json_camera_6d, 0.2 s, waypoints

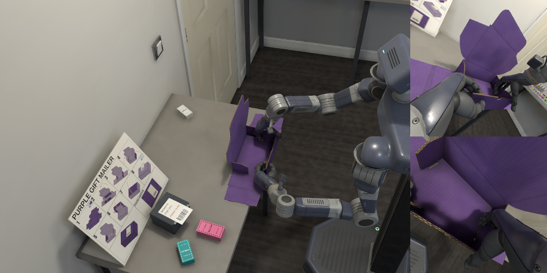R 292 8 1955, 47 58 67, -84 5 55, 86, tips 14 -10 124, 20 89 125, 6 93 125, -14 88 122, -28 91 108. L 266 120 1829, 34 -53 78, 94 19 -28, 11, tips 16 -37 123, 21 -64 124, 4 -63 125, -13 -61 122, -28 -63 109. Base. Camera 2377, -9 -67 -74
{"right": {"position": [0.292, 0.008, 1.955], "rotation": [-0.283, 0.816, -0.504, -0.836, 0.047, 0.546], "gripper": 0.086, "thumb": [0.014, -0.010, 0.124], "index": [0.020, 0.089, 0.125], "middle": [0.006, 0.093, 0.125], "ring": [-0.014, 0.088, 0.122], "little": [-0.028, 0.091, 0.108]}, "left": {"position": [0.266, 0.120, 1.829], "rotation": [-0.005, -0.830, -0.558, 0.941, 0.185, -0.283], "gripper": 0.011, "thumb": [0.016, -0.037, 0.123], "index": [0.021, -0.064, 0.124], "middle": [0.004, -0.063, 0.125], "ring": [-0.013, -0.061, 0.122], "little": [-0.028, -0.063, 0.109]}, "base": [0.000, 0.000, 0.000]}

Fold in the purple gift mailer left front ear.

{"right": {"position": [0.295, 0.014, 1.963], "rotation": [-0.276, 0.824, -0.494, -0.826, 0.059, 0.561], "gripper": 0.085, "thumb": [0.015, -0.006, 0.125], "index": [0.021, 0.094, 0.126], "middle": [0.004, 0.093, 0.125], "ring": [-0.012, 0.089, 0.122], "little": [-0.028, 0.091, 0.109]}, "left": {"position": [0.264, 0.121, 1.830], "rotation": [-0.004, -0.836, -0.549, 0.941, 0.183, -0.284], "gripper": 0.004, "thumb": [0.016, -0.042, 0.122], "index": [0.021, -0.061, 0.124], "middle": [0.004, -0.060, 0.125], "ring": [-0.013, -0.060, 0.122], "little": [-0.028, -0.063, 0.109]}, "base": [0.000, 0.000, 0.000]}
